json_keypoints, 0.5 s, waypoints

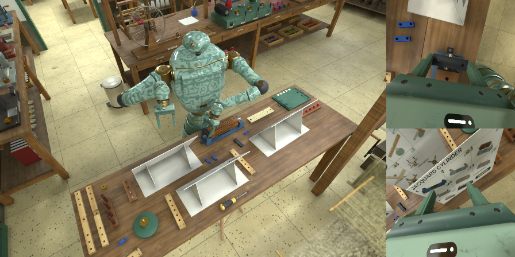R 458 -311 347, 45 -8 -89, -15 -99 1, 74. L 368 -49 102, 11 -43 -89, -97 -25 0, 80. Base. Camera 1347 -356 1279, -65 14 -74, 28 96 -6
{"right": {"points": [404.2, -302.4, 453.6, 465.3, -265.1, 346.5, 450.8, -357.8, 347.1]}, "left": {"points": [355.0, 3.2, 209.7, 320.0, -61.4, 102.5, 416.7, -36.2, 102.2]}, "base": [0.0, 0.0, 0.000]}

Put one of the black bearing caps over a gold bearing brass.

{"right": {"points": [404.2, -302.2, 453.7, 465.3, -264.9, 346.5, 450.8, -357.7, 347.1]}, "left": {"points": [355.0, 2.4, 197.3, 324.6, -61.2, 90.1, 412.3, -38.3, 90.0]}}
